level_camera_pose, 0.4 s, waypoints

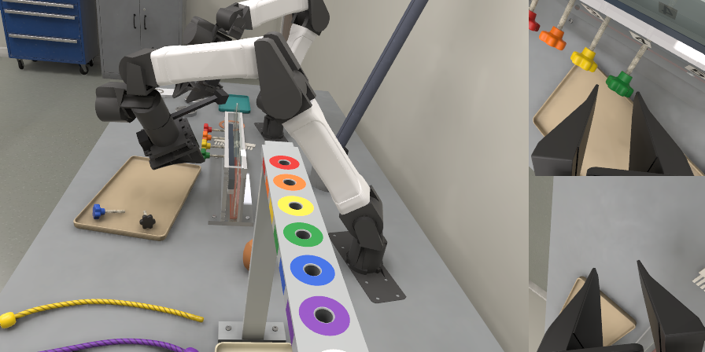R -184 384 1111, -43 90 -9, 72 40 56, 42. L -99 405 820, 23 84 50, 41 38 -83, 39. Camera 510, 5 48 88, 99 -11 0
R454596528457590491572540556042 L475601455523584550541538417039

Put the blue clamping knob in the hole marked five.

L464608450513590541539534414039
